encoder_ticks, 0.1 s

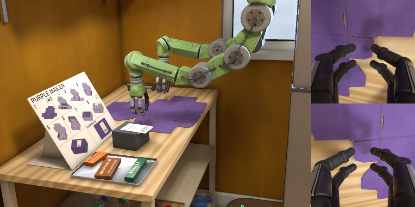R joints 5 16 49 35 148 124 44, 602 -200 63, 1 18 -98, 0 98 18, 28, tips 18 -22 147, 18 22 146, -18 22 147, -18 -22 147. L joints -1 24 24 58 141 134 44, 602 143 61, 0 -18 -98, 0 98 -18, 28, tips 19 22 147, 18 -22 146, -18 -22 147, -18 22 146. Torso joints 715. Base. Camera -41 1767 656, 31 -90 -31, -95 -32 -4
2108,2226,2603,2443,3726,3453,2545,28,18,-22,147,18,22,146,-18,22,147,-18,-22,147,2038,2320,2318,2712,3658,3570,2553,28,19,22,147,18,-22,146,-18,-22,147,-18,22,146,715,0,0,2048

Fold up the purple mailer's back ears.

2133,2248,2577,2431,3765,3445,2528,19,18,-17,147,18,17,147,-18,17,147,-18,-17,147,2067,2322,2309,2710,3698,3563,2537,18,19,17,147,18,-17,146,-18,-17,147,-18,17,146,715,0,0,2048
